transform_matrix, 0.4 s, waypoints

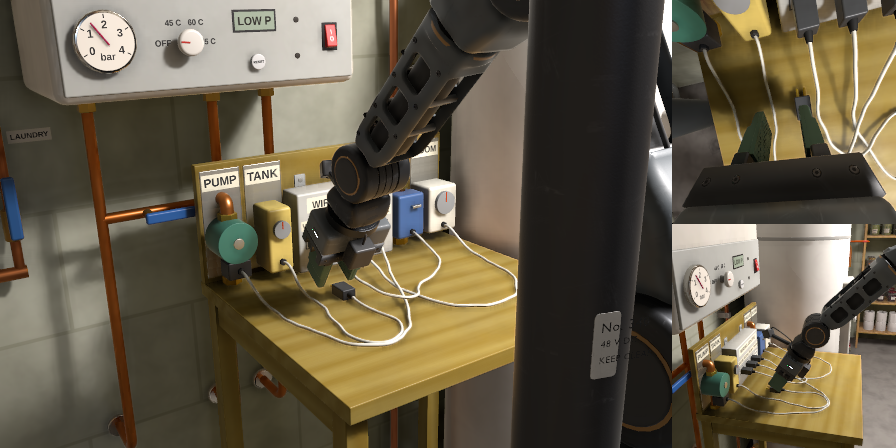R 520 169 54, 52 15 -84, 28 -96 0, 36. Camera -315 355 383, 93 -21 -30, -23 -97 -3
matrix: 0.805 0.284 0.521 0.520 0.240 -0.959 0.150 0.169 0.543 0.004 -0.840 0.054; gripper: 0.036

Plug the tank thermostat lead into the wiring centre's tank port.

matrix: 0.805 0.284 0.522 0.538 0.240 -0.959 0.151 0.156 0.543 0.004 -0.840 0.038
